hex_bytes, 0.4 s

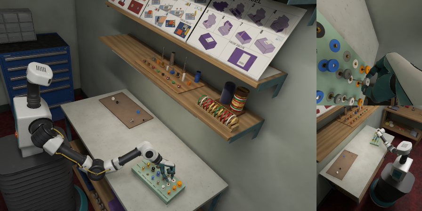R 209 1102 866, 30 81 -51, 86 0 51, 6, tips 15 32 124, 16 61 125, 7 44 65, -10 42 58, -22 41 52. Base. Camera 1189, 7 57 82, 99 -13 0

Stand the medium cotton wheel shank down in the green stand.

8307FA83B800800800FFF800800800800800800800800800800800800800800800800800800
